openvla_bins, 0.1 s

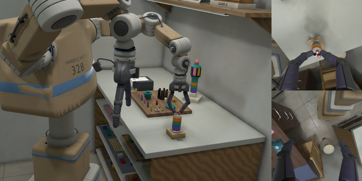R -36 58 866, -5 94 34, 20 -32 93, 126, tips 0 -74 146, 0 74 147. L 199 92 1464, -2 94 33, 100 2 -1, 17, tips 0 17 146, 0 -17 146. Base. Camera 701, 5 -94 -34

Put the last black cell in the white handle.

128 128 128 128 128 128 255 128 128 128 128 128 128 128 124 127 128 128 128 34 128 128 128 128 128 128 128 128 128
